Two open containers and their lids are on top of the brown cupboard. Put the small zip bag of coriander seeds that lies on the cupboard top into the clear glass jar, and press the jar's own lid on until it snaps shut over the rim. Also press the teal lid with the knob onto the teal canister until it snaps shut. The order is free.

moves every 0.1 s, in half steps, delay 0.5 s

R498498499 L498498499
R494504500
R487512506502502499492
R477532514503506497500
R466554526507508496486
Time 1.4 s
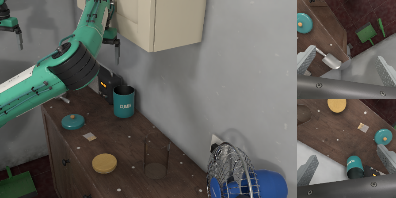C531 R462622518499600500402499521110e457582426 L354630565500600500402500521110e263589546

R453572533509510495500
R448580539510512497493
R445586542512514497500
R443586542512512497493
R443588542511512495500
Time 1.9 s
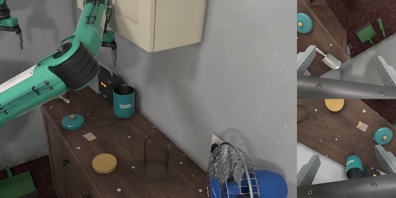C531 R459627520501600501403500524095e457582427 L354630565500600500402500521110e264589546

R443588542511512495493
R443588542512514497500
R443586542512514497493
R443588542512514497500
R443588542512512497492
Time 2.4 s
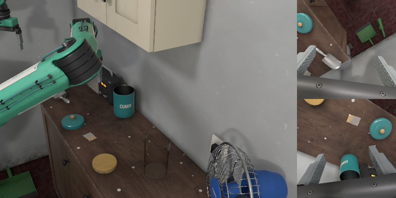C531 R446649531505599509406502534081e458583434 L354630565500600500402500521110e264589546

R443588542512512497500e481514592
R443588542512512497493e486532595 L497498497
R445588542512512497500e488544594
R444588544511514495495e489556596
R447582541511512495500e479552593
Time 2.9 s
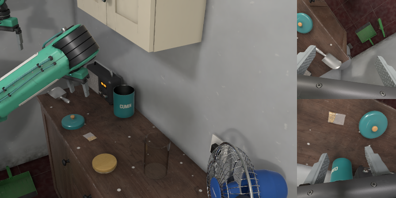C531 R432672543511598517411502546059e454579451 L354630565500600500402500521110e264589546

R452576536512512497500e475546583
R466558526508508498500e489552559
R481542513e504548532
R495522503
R498508499502500499500
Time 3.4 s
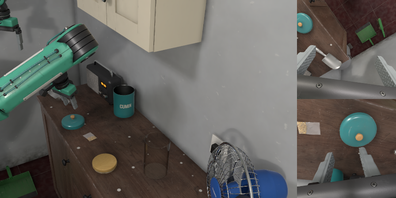C531 R419695555518595524417501556047e449587475 L354630565500600500402500521110e264589546

R498500499
hold
hold
hold
hold
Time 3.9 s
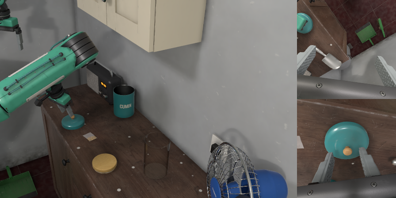C531 R414707560520594527420500560047e447597488 L355630565500600500402500521110e264589546

R497496497
R497494497
hold
hold
hold
R503504503
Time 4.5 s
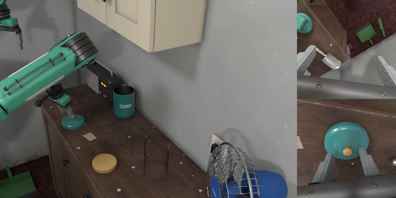C531 R413708560521594527420500560047e447598488 L354630565500600500402500521110e264589546

R506510509
R511518518
R515524525
R514530523
R510530516
R505524509
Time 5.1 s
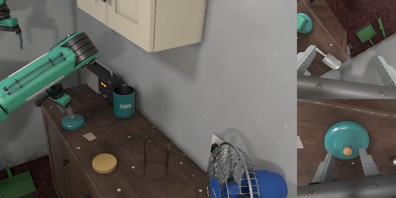C531 R414708560521594527420500560047e447598488 L354630565500600500402500521110e264589546

R501518504
hold
hold
R499498498
R499498498500500500462
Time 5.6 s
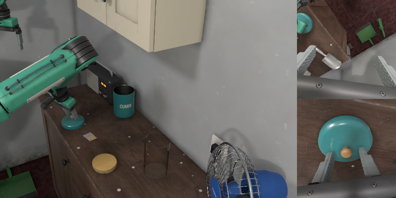C531 R418715565521594527420500560047e446602492 L354630565500600500402500521110e264589546

hold
hold
R498498499
hold
hold
hold
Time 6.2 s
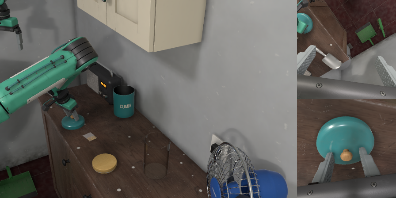C531 R418717566521594527420500560038e446604493 L354630565500600500402500521110e264589546

hold
R498486499
R500474500
R514454505
R527440509502500499500
R546428517
R560422521
R565420526
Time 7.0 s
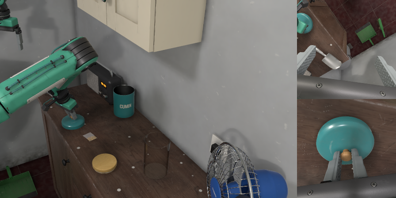C531 R418717566521594527420500560019e446604493 L354630565500600500402500521110e264589546

R565422526
R568422529
R571426533
R574434538501500498500
R577446541
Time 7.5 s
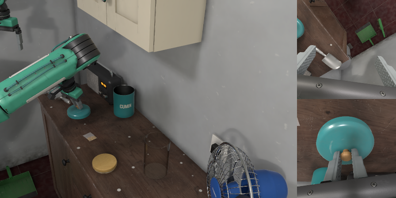C531 R427702569520594528420500560019e450598484 L354630565500600500402500521110e264589546

R580458551
R580472557
R578486560
R574494559
R561500548
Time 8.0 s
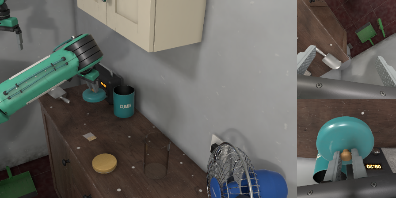C531 R446683577520594527420500560019e453595478 L354630565500600500402500521110e264589546

R545502536
R524508520
R510514506
R500510500
hold
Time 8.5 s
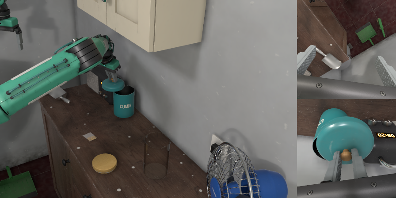C531 R467677591520594527420500560019e450601486 L354630565500600500402500521110e264589546

hold
hold
hold
hold
R495496497
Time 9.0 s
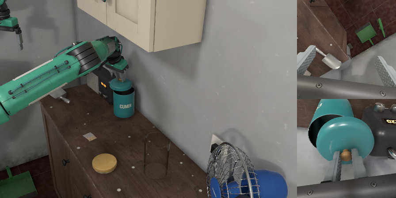C531 R474680596520594527420500560019e449606491 L354630565500600500402500521110e263589546

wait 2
R497496497
hold
R499496496
R505498488
R514500482
R520506476
R521510478
R510516485
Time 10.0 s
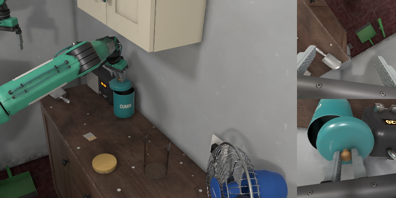C531 R473680596520594527420500560019e449606491 L354630565500600500402500521110e264589546

R502520493
R497520497e492506517
R498518499e488502518
R497508497
hold
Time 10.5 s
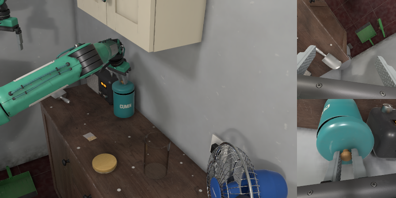C531 R477682592520594528420500560019e451607488 L354630565500600500402500521110e264589546

hold
R498504499
R498508501e490504515
R500512500e488504518
R500516500e490506515
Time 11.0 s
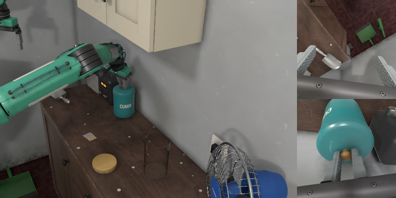C531 R478687592520594527420500560019e451607489 L354630565500600500402500521110e263589546

R499518498
hold
hold
hold
R499514498
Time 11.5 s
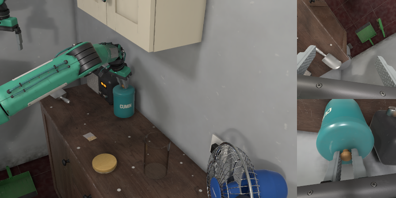C531 R478687592520594528420500560019e450606490 L354630565500600500402500521110e264589546

R499512498
R499508498
R499506496498500501531
R497504497
hold
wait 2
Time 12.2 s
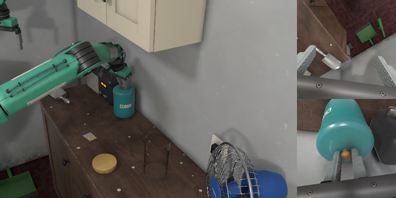C531 R478687592520594528420500560019e449606490 L354630565500600500402500521110e264589546

hold
R497488497
R497474497
R497454497
R494444493
R491444488500492500500
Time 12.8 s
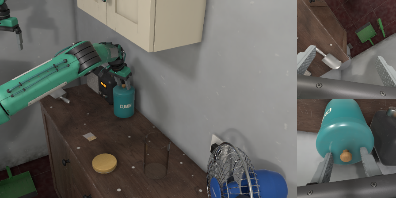C531 R478687592520594527420500560050e449606490 L354630565500600500402500521110e264589546

R488452485496482501500
R483462476494478502500
R477470469495478503500
R470488458497480503500
R469504454496482501503
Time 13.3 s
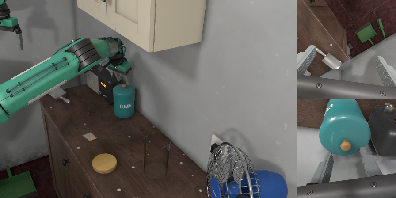C531 R477679591520594527420500559050e449602488 L354630565500600500402500521110e264589546

R475512461494482500500
R480512470494478500500
R478516471492472500500
R474520464491466498500
R472526456489464499500
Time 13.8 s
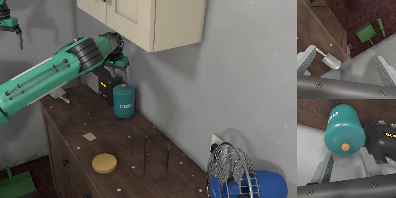C531 R472673584513595527410500543050e453598480 L354630565500600500402500521110e264589546

R468530451489462499503
R468534449489462499500
R465538445489462499500
R463542441489462499500
R463544440489462499503
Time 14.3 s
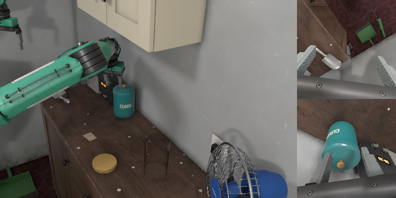C531 R466678575508597523402503520053e457599473 L354630565500600500402500521110e264589546

R462546438489462499500
R461546438489462499500
R461544440489462499500
R463546440489462499500
R463546440489462499500
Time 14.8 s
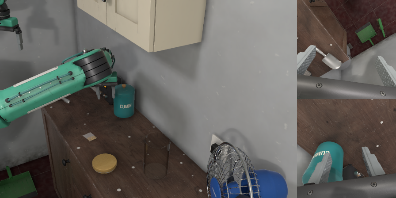C531 R458688562502599515401504485059e461602466 L354630565500600500402500521110e264589546

R466542443489464499503
R470536450491470498500e499500504
R477530463493476498500e492486515
R484526478496486499500e491492521
R491522490e496502516
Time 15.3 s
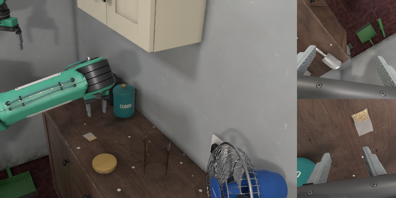C531 R449701547500600506412503453059e464606460 L354630565500600500402500521110e264589546

R497514497
hold
hold
hold
hold
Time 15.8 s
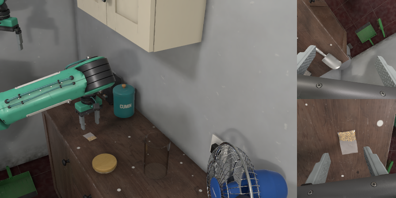C531 R443710537500600500424500435062e464606461 L354630565500600500402500521110e264589546

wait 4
R499506498
R499516498
R499532496
R497544495500498500500e491506529
R498546492e485496537
